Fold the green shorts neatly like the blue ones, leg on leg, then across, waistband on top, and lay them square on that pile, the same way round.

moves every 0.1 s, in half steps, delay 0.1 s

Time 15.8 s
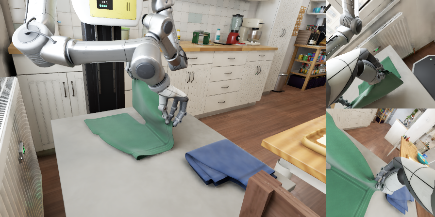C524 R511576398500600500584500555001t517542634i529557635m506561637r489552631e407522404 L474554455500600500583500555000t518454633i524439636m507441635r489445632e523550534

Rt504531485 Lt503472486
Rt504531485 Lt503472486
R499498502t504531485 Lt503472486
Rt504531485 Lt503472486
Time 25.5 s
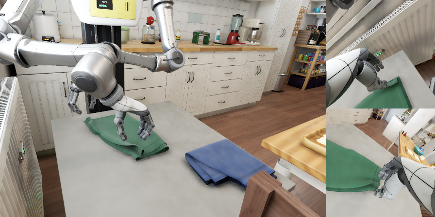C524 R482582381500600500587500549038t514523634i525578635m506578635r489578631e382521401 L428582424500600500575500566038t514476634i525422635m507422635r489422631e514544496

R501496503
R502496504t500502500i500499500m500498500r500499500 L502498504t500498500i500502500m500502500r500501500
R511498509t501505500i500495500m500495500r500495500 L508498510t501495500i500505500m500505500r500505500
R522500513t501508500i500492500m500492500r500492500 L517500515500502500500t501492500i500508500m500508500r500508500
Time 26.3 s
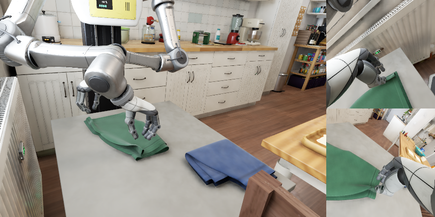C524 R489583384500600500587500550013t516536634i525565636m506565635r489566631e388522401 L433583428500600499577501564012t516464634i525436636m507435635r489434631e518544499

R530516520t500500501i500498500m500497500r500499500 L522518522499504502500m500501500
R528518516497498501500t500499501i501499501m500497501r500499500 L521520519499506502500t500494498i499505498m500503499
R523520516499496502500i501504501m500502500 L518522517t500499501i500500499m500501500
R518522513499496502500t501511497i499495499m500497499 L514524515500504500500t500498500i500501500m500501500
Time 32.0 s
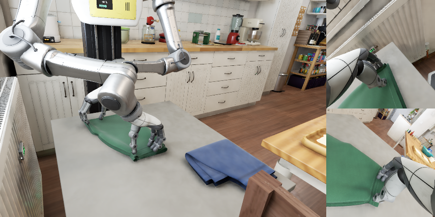C524 R492594386497600498584503555051t513515634i525582635m506584635r489581632e396525404 L436594431494600496581507558052t513482634i525414635m507414636r489413632e523545507

R499470502503514499500t499495500i501504501m500505501r500508499 L509470505502486501500t500503500
R500472504503520499500m500501501 L510472506501480503500
R500472504503526499500r500503500 L512474507501478503500
R499474506504528498500 L517474507502478501500
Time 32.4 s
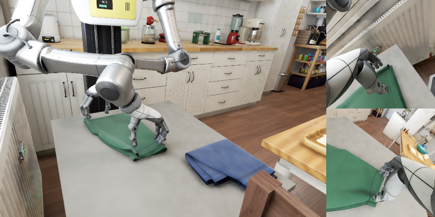C524 R492588386497600500590502544065t512511634i525591635m506592635r489591631e391525404 L438588432493600496574508567064t512490634i525409636m507409635r489408632e522547512

R498478508504528498500 L520476509502476501500
R498480508503528499500 L523478509501474503500
R497482510503530499500 L525480508502474504500
R494484510504530498500 L530482508503472502500
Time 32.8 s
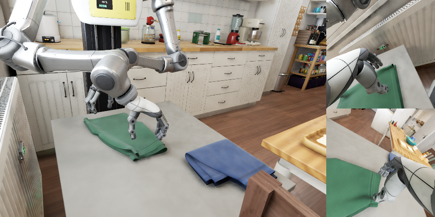C524 R492583387499600503597500523065t512511634i525591636m506591635r489591631e386529407 L442583434492600496560508580064t512490634i525409636m507409635r489408632e520550520

R491486511504530498500 L532484509502472501500
R488488512503532499500 L533486510501472503500
R485492514503534499500 L534488509501470503500
R481494517504534498500 L538490506502470501500
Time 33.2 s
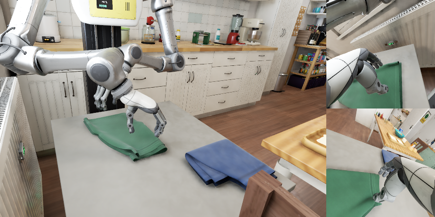C524 R490581389501600506600499502064t512511634i525591636m506591635r489591631e382533412 L449580435490599496544508590064t512490634i525409636m507409635r489408632e517552526

R478494517504534498500 L538494506503470502500
R476496518503534499500 L539496504502470504500
R473498519503534499500 L540496503501470503500
R470500520503534499500 L540498503502468501500
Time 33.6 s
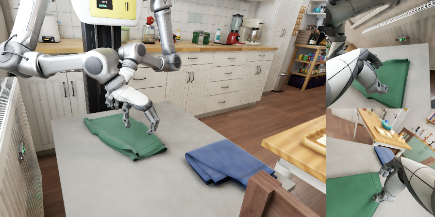C524 R485580393505600509596498472064t512511634i525591636m506591635r489591631e375542425 L458579436488599496519507598064t512490634i525409636m507409635r489408632e512554536

R466500519503534499500 L539500500503468502500e481504517
R463500520504534500500 L539502497503470502500
R460502521504534500500 L537502496502470501500
R460502521503534499500 L535504495501470503500
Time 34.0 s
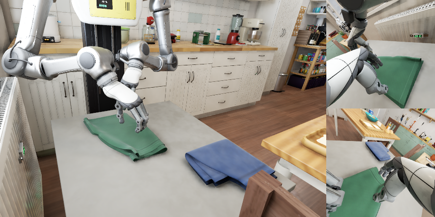C524 R478579396508599510587498451064t512511634i525591636m506591635r489591631e372546435 L466579435487599495498505600064t512490634i525409636m507409635r489408632e509555539

R458502520503534499500 L532504493502470504500
R458504520503532499500 L530504492503470502500
R459506518504530500500 L527506490502472501500e491502492
R462506517504528500500 L524508491502474501500e514500485
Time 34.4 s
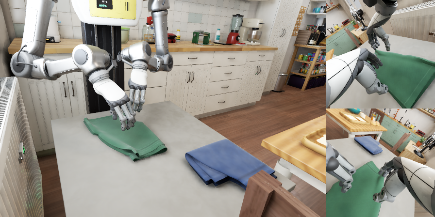C524 R468580401513599511569499428064t512511634i525591636m506591635r489591631e367552452 L474580433485599494472502596064t512490634i525409636m507409635r489408632e502556540

R463506516502518501500 L522508490502474501500e518498481
R465506517 L519508488501474503500e515498479
R467508513 L514506487501480503500e507498481
R471508511500500500500 L512506488502488501500
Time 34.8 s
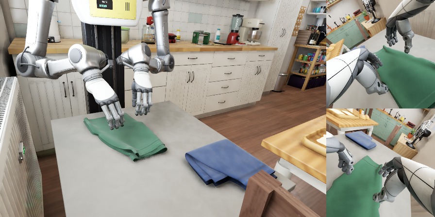C524 R460582404514598510561500421064t512511634i525591636m506591635r489591631e362553460 L479582430485598492454500589064t512490634i525409636m507409635r489408632e505556536

R475506511 L509506489e506498485
R478508510 L506506490e521496484
R482508508 L504508489e525494485
R486508508 L502508489e521494484
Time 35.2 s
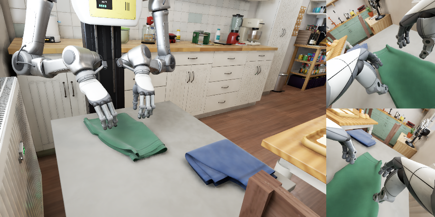C524 R455584405514598510561500420064t512511634i525591636m506591635r489591631e357552463 L481584427485599492451500587064t512490634i525409636m507409635r489408632e508555533

R489508507 L501504491e513496486
R492506507 L499504495
R495504504 L499504497
hold
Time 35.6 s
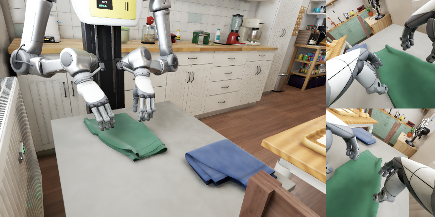C524 R453585406514598510561500420064t512511634i525591636m506591635r489591631e355552465 L481586425485599492451499587064t512490634i525409636m507409635r489408632e510554531

hold
hold
R501508503 L497506501498500499500
R503518506498502499500 L498518499
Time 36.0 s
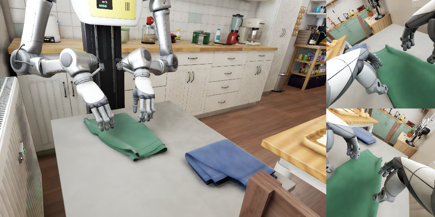C524 R453586406514598511561500420064t512511634i525591636m506591635r489591631e355552465 L480586425485599492451500587064t512490634i525409636m507409635r489408632e509554531

R505522507 L498524499498502499500
R505522507497500498500 L497524501497502498500
R503524506497500498500 L497524501
R501524505497502498500 L499524502
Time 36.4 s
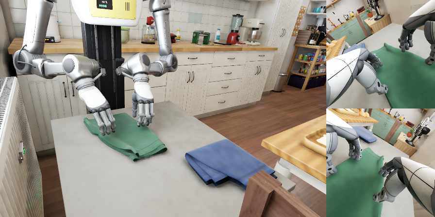C524 R454591407515598509560498420064t512511634i525591636m506591635r489591631e356552468 L480591424486599490452502588064t512490634i525409636m507409635r489408632e509555532

R502522504 L499522502497502501500
R502520504 L500518500496502500500
R501516503 L500514500498500499500
R499510502 L499512502
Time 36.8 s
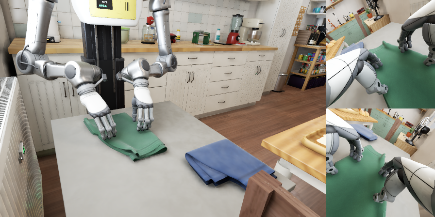C524 R454596408516598508559497420064t512511634i525591636m506591635r489591631e357553470 L480596424486598489453503588064t512490634i525409636m507409635r489408632e508555534

R499506502 L499506502
L501502503e508498498
R501500503 L501502503
hold
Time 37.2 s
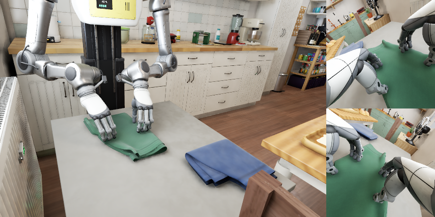C524 R454597408516598508559497420064t512511634i525591636m506591635r489591631e357553471 L480597424486598489453503588064t512490634i525409636m507409635r489408632e509555534

hold
Rt500501500i500499500m500498500r500498500 Lt500497500i500501500m500501500r500502500
Rt501505500i500495500m500495500r500495500 Lt501494500i500505500m500505500r500505500
Rt501508500i500492500m500491500r500492500 Lt502491500i500508500m500508500r500508500
Rt502511500i500490500m500489500r500490500 Lt502488500i500510500m500511500r500511500
Rt502511500i500489500m500489500r500489500 Lt502489500i500511500m500511500r500512500
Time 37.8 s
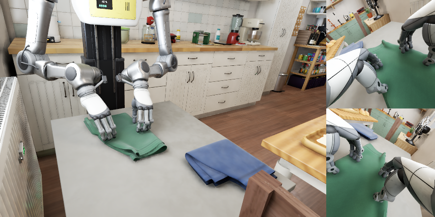C524 R454597408516598508559497420053t513516634i525585636m506585635r489585631e357553471 L480597424486598489453503588052t513484634i525416636m507415635r489414632e509555533

Rt502510500i500494500m500495500r500495500 Lt502490500i500505500m500510500r500511500
Rt500503500i500495500m500495500r500495500 Lt500498500i500505500m500504500r499505500
Rt501503500i500496500m500496500r500497500 Lt500497500i500503500m500503500r499504500
Rt500505499i499496499m500498499r500495500 Lt500501500i500501500m499500500
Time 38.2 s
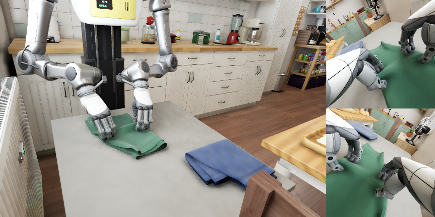C524 R454597408516598508559497420036t514524634i525576636m506577636r489576631e357553471 L480597424486598489453503588035t514476634i525424636m507425635r489424632e509555533

Rt501518496i499490498m500495498r500494500 Lt501489497i500506498m499504499r500506500
Rt502525492i499486496m500492497 Lt502478494i499512497m500507498r500507499
Rt501517495i499490498m500494499r500496500 Lt502476494i499513497m500507498
Rt499504499i500497499m500497500r500496500 Lt500487496i499507498m500505499r500504500
